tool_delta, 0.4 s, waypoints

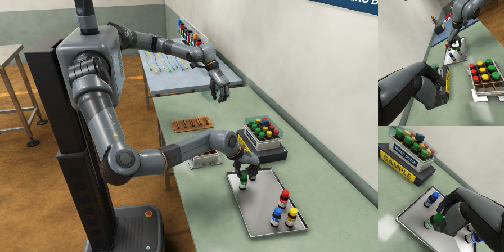R 212 710 730, 1 100 1, 97 -1 25, 23, tips 17 27 123, 25 65 124, 6 67 124, -13 40 67. L 132 564 1082, 0 100 -1, -66 1 75, 21, tips 17 -29 123, 25 -66 124, 6 -65 125, -13 -40 66. Base. Camera 797, 0 56 83, 100 1 0

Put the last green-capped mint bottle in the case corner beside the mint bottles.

R500499507500500500495t500500500i500499500m500493500r500500500 L500500500500500500501t500500500i500500500m500500500r500500499
